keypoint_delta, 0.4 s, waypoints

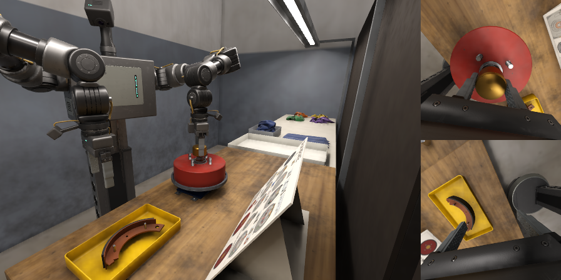R -301 253 509, 0 100 0, -70 0 71, 110. L -40 261 763, 0 100 0, 26 0 -97, 57. Base. Camera 425, 0 27 96, 100 -2 0

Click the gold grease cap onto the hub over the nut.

R500500500 L500502500497500511503500492 B500500500
